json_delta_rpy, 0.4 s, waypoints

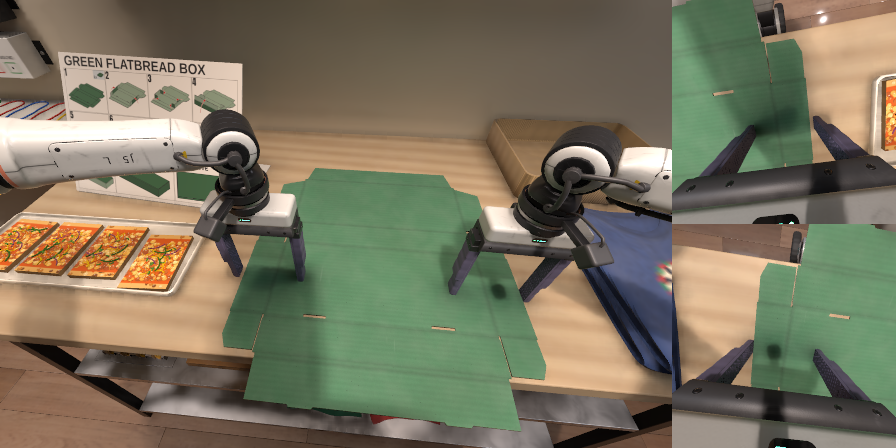R 455 -232 14, 0 2 -100, 2 100 2, 111. L 461 156 14, 1 -2 -100, 1 100 -2, 107. Base. Head 5 45. Camera 149 6 455, 71 6 -71, 9 -100 0

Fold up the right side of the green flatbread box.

{"right": {"position": {"x": 0.8, "y": 11.3, "z": 12.7}, "rotation": {"roll": 1.3, "pitch": 0.0, "yaw": 0.2}, "grip": 0.84}, "left": {"position": {"x": -0.4, "y": 1.3, "z": -10.2}, "rotation": {"roll": 2.0, "pitch": 0.2, "yaw": 0.0}}, "base": {"forward": 0.0, "left": 0.2, "turn_left": 0.0}}
